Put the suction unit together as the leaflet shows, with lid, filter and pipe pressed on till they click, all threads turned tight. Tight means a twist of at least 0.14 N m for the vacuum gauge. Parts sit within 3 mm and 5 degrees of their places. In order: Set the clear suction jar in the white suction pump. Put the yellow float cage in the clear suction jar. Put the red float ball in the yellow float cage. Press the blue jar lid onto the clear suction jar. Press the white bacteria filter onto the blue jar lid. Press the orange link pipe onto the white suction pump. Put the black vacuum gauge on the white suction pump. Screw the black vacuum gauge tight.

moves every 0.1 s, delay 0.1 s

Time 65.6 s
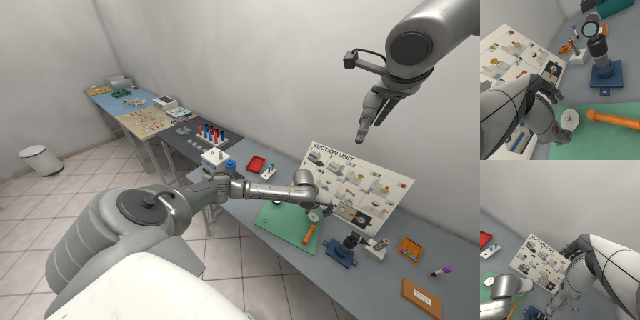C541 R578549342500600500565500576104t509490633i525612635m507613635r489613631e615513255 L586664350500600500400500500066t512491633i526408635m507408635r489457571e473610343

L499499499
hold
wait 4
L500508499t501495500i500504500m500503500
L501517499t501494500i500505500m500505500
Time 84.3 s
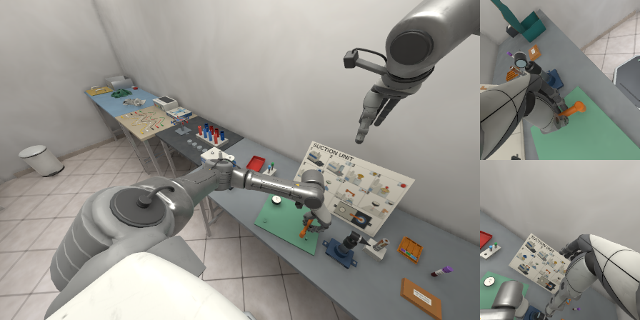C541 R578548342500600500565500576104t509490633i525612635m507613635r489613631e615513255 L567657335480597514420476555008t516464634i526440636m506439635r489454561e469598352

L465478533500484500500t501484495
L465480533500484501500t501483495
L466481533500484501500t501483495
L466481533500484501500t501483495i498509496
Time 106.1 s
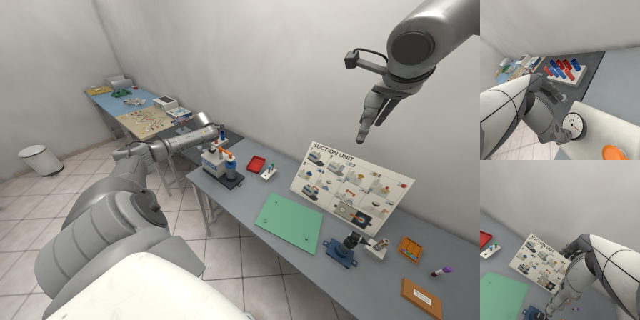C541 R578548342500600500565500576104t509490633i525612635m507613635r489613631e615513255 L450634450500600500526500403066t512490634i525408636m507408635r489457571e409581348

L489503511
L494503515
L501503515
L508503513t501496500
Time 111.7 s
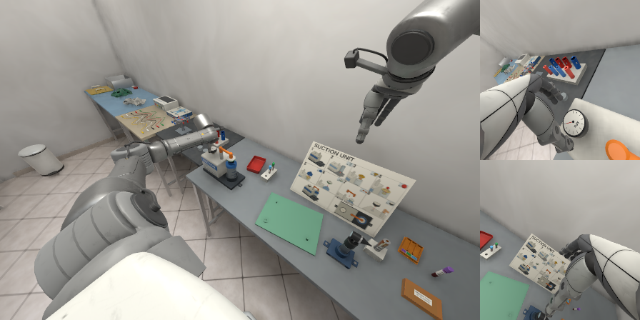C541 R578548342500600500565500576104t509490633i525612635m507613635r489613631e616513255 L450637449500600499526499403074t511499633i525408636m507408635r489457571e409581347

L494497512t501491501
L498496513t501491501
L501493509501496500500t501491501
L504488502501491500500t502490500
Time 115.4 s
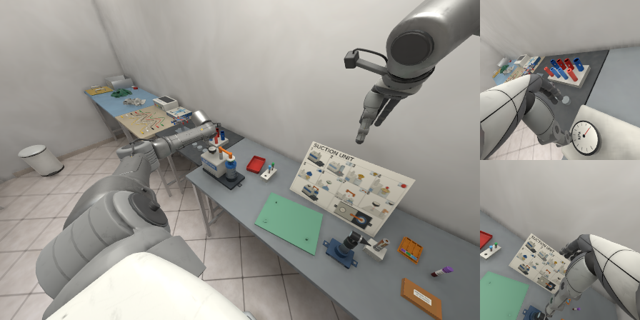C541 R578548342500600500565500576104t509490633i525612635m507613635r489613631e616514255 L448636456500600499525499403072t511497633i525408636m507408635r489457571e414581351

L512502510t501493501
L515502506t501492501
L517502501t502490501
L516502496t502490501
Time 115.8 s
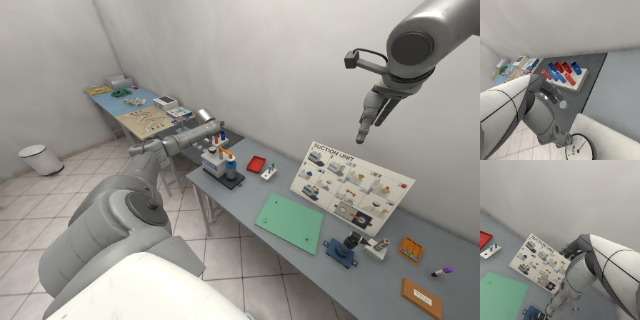C541 R578548342500600500565500576104t509490633i525612635m507613635r489613631e616514255 L453636459500600499524499403070t511494634i525408636m507408635r489457571e421582353

L514501492t501491500
L509497493501495500500
L504492494501491500500
L499490485502487500500t500501500e496500499
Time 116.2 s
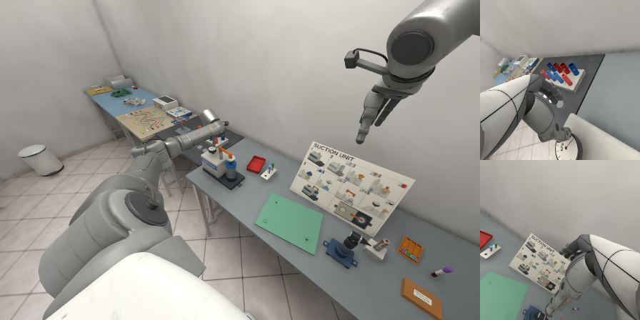C541 R578548342500600500565500576104t509490633i525612635m507613635r489613631e616513255 L457634457500600499530499405061t513485634i525408636m507408635r489457571e422583353

L497493472501483500500t499504500e489502494
L495497467500482500500t499505500
L496499470500483500500
L498500480499489500500
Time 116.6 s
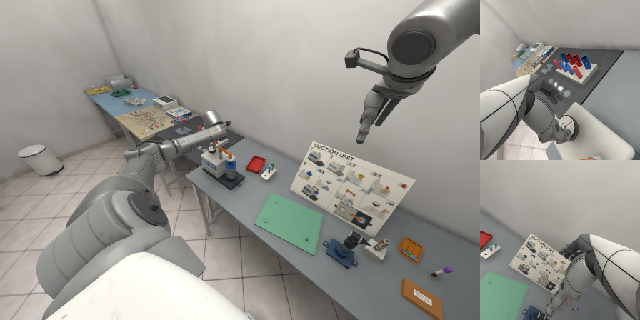C541 R578548342500600500565500576104t509490633i525612635m507613635r489613631e616513255 L455633445501600501554500416065t512490634i525408636m507408635r489457571e416585350

L500500491
hold
L500499498
hold
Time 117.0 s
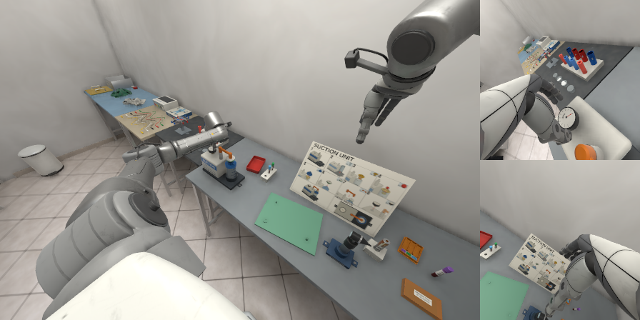C541 R578548342500600500565500576104t509490633i525612635m507613635r489613631e615513255 L455633443500600500556499417066t512490634i525408636m507408635r489457571e415585349

hold
hold
hold
L500506498t501497500i500502500m500504500
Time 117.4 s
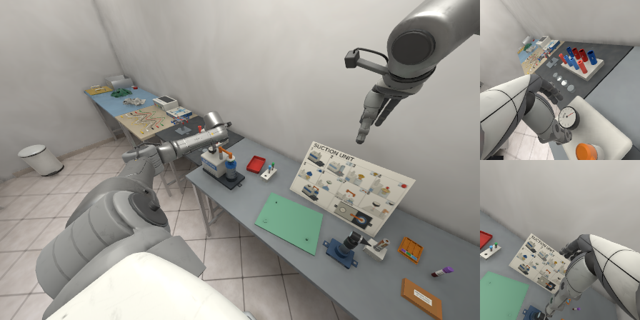C541 R578548342500600500565500576104t509490633i525612635m507613635r489613631e616513255 L455633443500600499556499417066t512490634i525408636m507408635r489457571e415585349

L500512498t501495500i500504500m500505500
L500513498m500505500
L500510498t501496500i500504500m500505500
L500505498t501496500i500504500m500505500
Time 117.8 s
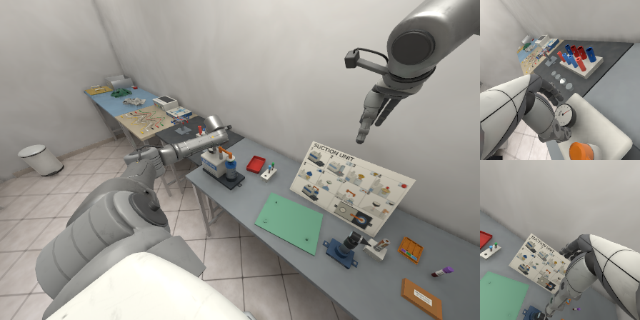C541 R578548342500600500565500576104t509490633i525612635m507613635r489613631e616513255 L455639443500600499556499417056t513485634i525412636m507414636r489457571e416588348

Li500504500m500505500
Lt500501500i500505500m500505500
Li500505500m500505500
Li500506500m500505500
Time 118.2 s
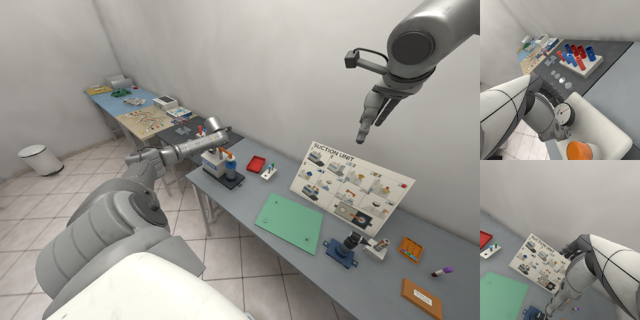C541 R578548342500600500565500576104t509490633i525612635m507613635r489613631e616513255 L455639443500600499556499417050t513485634i525417636m507420636r489457571e416588348

Li500506500m500505500
Li500506500m500506500
Li500506500m500500499
Lt500495500i500503499m500503499
Lt501486498i500506498m500506497r500500498
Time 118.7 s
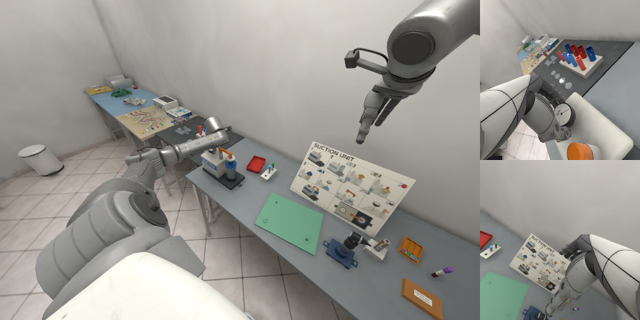C541 R578548342500600500565500576104t509490633i525612635m507613635r489613631e616513255 L455639443500600499556499417046t513485634i525423636m507423635r489457571e416588348

L501499498501501500500t502477496i499510497m500511497r500500497
L501498498501506500500t502476495i499512497m500512496r500500497
L501498498500512500500t502476495i498513497m499513496r500500497
L501498499500516500500t501477496i498514497r500500497
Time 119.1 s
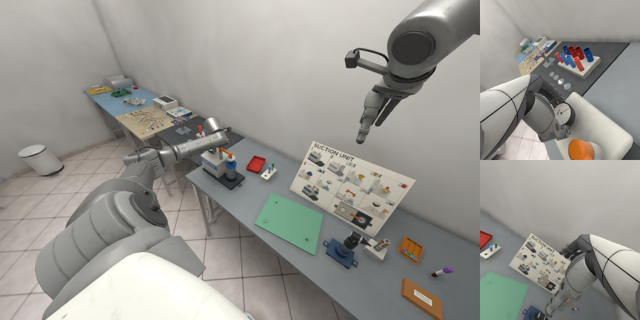C541 R578548342500600500565500576104t509490633i525612635m507613635r489613631e616513255 L455639443500600500549500413042t513482634i526423635m507424635r489457568e414587347

L501498499500516500500t501477496r500500497
L501498498500516500500t501477496r500499497
L501498498500516500500t501477495r500499497
L501498498500516500500t501477495r500499497e491491498
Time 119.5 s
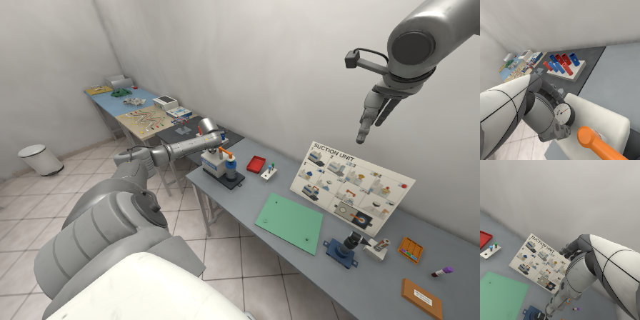C541 R578548342500600500565500576104t509490633i525612635m507613635r489613631e616513255 L456639443499600500526500403042t513482634i525424635m506425635r489456564e409584346

L501498498500516499500t501477496r500499497
L500498498500516499500t501477496m501512496
L501498498500516500500t501477496r500499498
L501498498500516500500t500477496r500498499
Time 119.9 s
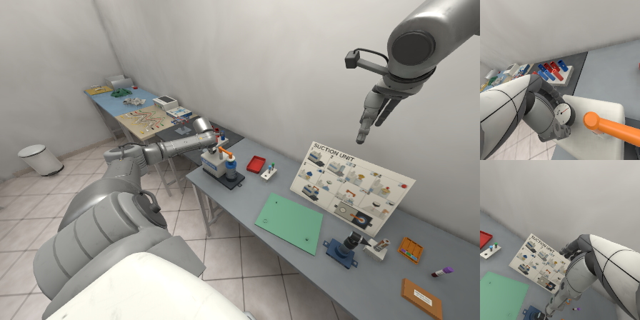C541 R578548342500600500565500576104t509490633i525612635m507613635r489613631e616513255 L455639443499600500503500400042t513482634i525423635m506425635r489455561e405581344

L502498498500515499500t500477496
L502498497500510499500t500477496r500499500
L503498497t500477496
Lt500477495
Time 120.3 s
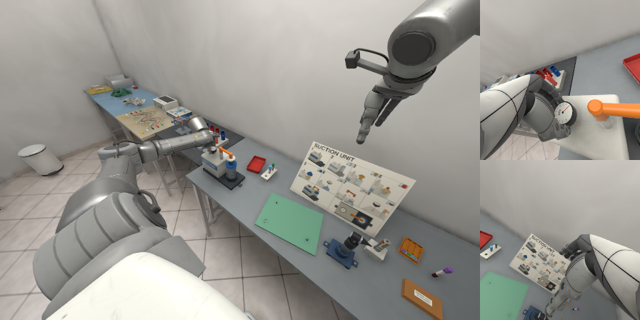C541 R579548342500600500565500576104t509490633i525612635m507613635r489613631e617514254 L455639443500600500490500401041t513482634i524423636m506426635r489453560e403578344

Lt499477495m500510497
Lt499483497i500511498m500507498
Lt500494499i500504499m500503499
L504497497t500501500i500499500m501500500
Lm500499500
Lt500501500
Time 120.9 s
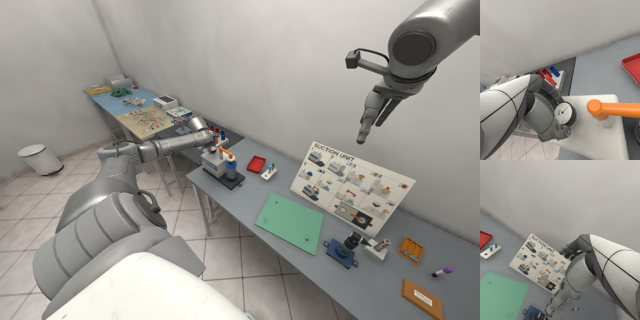C541 R579548342500600500565500576104t509490633i525612635m507613635r489613631e616514254 L456639443500600500489500401045t513484634i524421636m506424636r489453560e403578344

L502496498i500499500m500500499
L501494498t500502500i500497500m500498499
L500488498t499505500i500492500m501492499r500501503
L499479497t499508500i501490500m501486500r500503507
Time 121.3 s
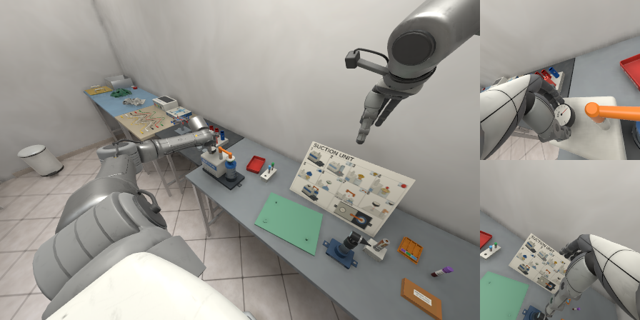C541 R578548342500600500565500576104t509490633i525612635m507613635r489613631e616513255 L456637443500600500489500401050t513486634i524418636m506420635r489453561e402577344

L499468495t499509500i501489500m501484500r500503507
L501461491t499509499i501489499m500487500r500502507
L503462481t499506500m500493500r500501505
L504467470t500502500e483473493
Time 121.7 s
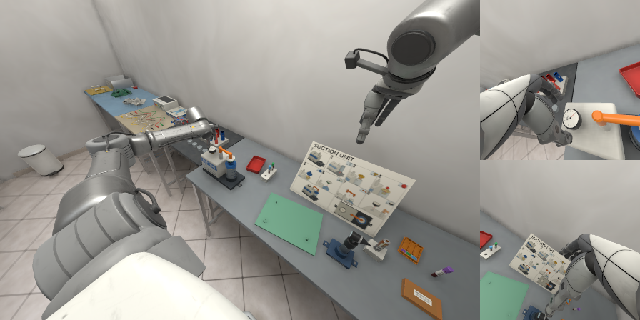C541 R578548342500600500565500576104t509490633i525612635m507613635r489613631e616513255 L456622439500600500489500401076t511496634i526404635m507404635r489457569e397568343

L504476463500500500500
L505484460
L504491465t500499500
L503495475
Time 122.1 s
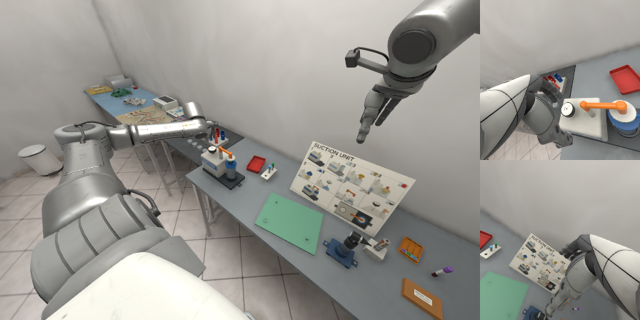C541 R578548342500600500565500576104t509490633i525612635m507613635r489613631e616513255 L459614424500600501489501401077t511496634i526403635m507403635r489457571e389557338

L502497487
hold
hold
hold
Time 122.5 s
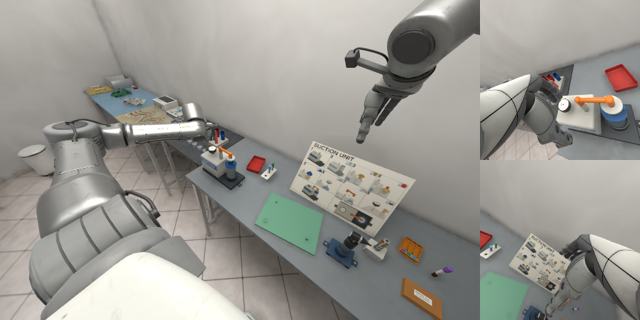C541 R578548342500600500565500576104t509490633i525612635m507613635r489613631e616513255 L459614421500600500489500401076t511496634i526403635m507403635r489457571e388556337

hold
hold
L499499497
hold
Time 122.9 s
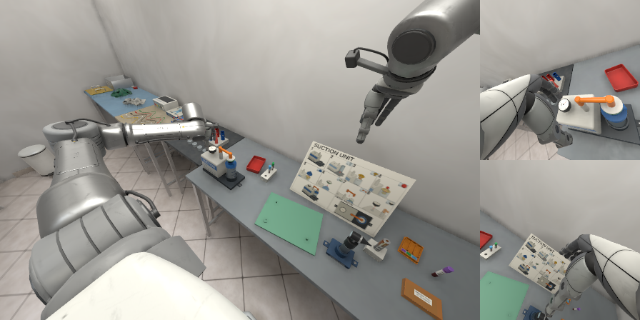C541 R578548342500600500565500576104t509490633i525612635m507613635r489613631e616513255 L459614421500600500489500401076t511496634i526403635m507403635r489457571e388556337

hold
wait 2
L499498498
hold
hold
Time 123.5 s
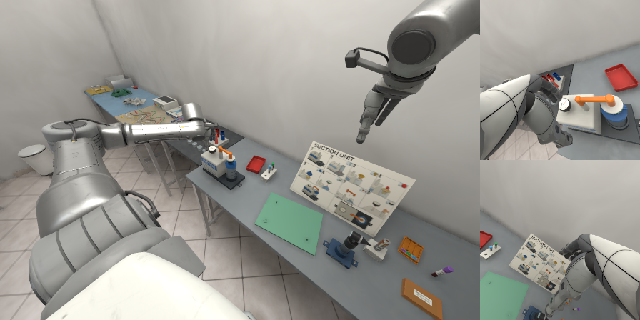C541 R578548342500600500565500576104t509490633i525612635m507613635r489613631e616513255 L459614421500600500489500401076t511496634i526403635m507403635r489457571e387556337

hold
hold
hold
hold
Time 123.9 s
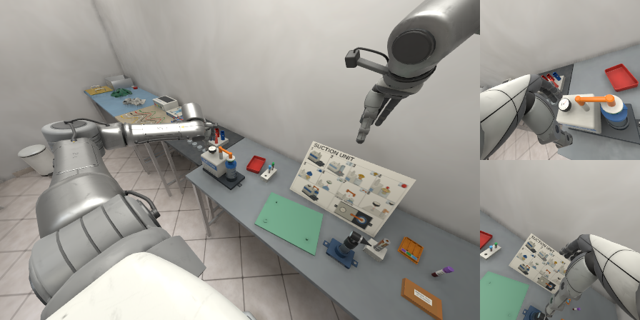C541 R578548342500600500565500576104t509490633i525612635m507613635r489613631e616513255 L459614421500600500489500401076t511496634i526403635m507403635r489457571e387556337

hold
hold
hold
hold
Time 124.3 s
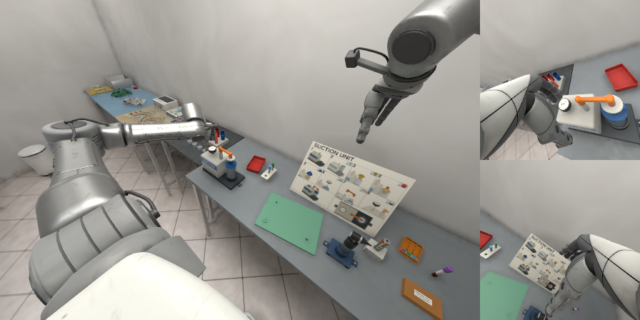C541 R578548342500600500565500576104t509490633i525612635m507613635r489613631e616513255 L459614421500600500489500401076t511496634i526403635m507403635r489457571e387556337

done
